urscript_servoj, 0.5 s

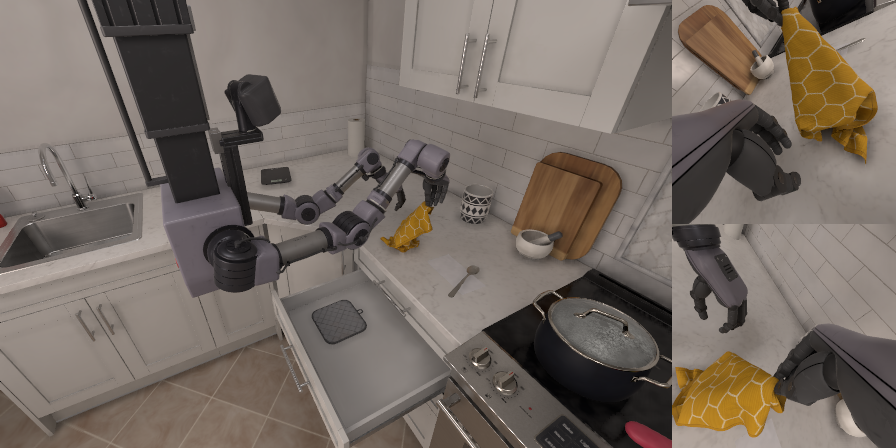R joints 77 -11 55 14 -99 -21, 717 -104 512, 0 1 -100, 79 61 0, 0, tips 14 43 124, 21 54 126, 5 48 126, -11 47 122, -28 49 109. L joints 63 -12 64 15 -96 -30, 699 85 407, 1 0 -100, -70 72 0, 33, tips 15 -23 124, 23 -71 125, 5 -71 125, -13 -71 122, -33 -72 109. Torso joints 462. Base. Camera 0 -847 1052, 36 76 -53, 89 -45 -3
servoj([1.3479, -0.1838, 0.9583, 0.2531, -1.7213, -0.3709]) # right
rq_move(255) # right
set_thumb([0.014, 0.043, 0.124]) # right
set_index([0.021, 0.054, 0.126]) # right
set_middle([0.005, 0.048, 0.126]) # right
set_ring([-0.011, 0.047, 0.122]) # right
set_little([-0.028, 0.049, 0.109]) # right
servoj([1.1042, -0.2155, 1.1180, 0.2682, -1.6835, -0.5316]) # left
rq_move(168) # left
set_thumb([0.015, -0.023, 0.124]) # left
set_index([0.023, -0.071, 0.125]) # left
set_middle([0.005, -0.071, 0.125]) # left
set_ring([-0.013, -0.071, 0.122]) # left
set_little([-0.033, -0.072, 0.109]) # left
set_torso([0.462])
set_base([0.000, 0.000, 0.0000])

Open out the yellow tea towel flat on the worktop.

servoj([1.3519, -0.1994, 0.9821, 0.2485, -1.7477, -0.3606]) # right
set_thumb([0.017, 0.064, 0.115]) # right
set_index([0.020, 0.040, 0.120]) # right
set_middle([0.005, 0.041, 0.122]) # right
servoj([1.0658, -0.1849, 1.1837, 0.3005, -1.7215, -0.5552]) # left
rq_move(179) # left
set_thumb([0.015, -0.028, 0.123]) # left
set_index([0.023, -0.069, 0.125]) # left
set_ring([-0.013, -0.070, 0.122]) # left
set_base([0.000, 0.000, -0.0001])
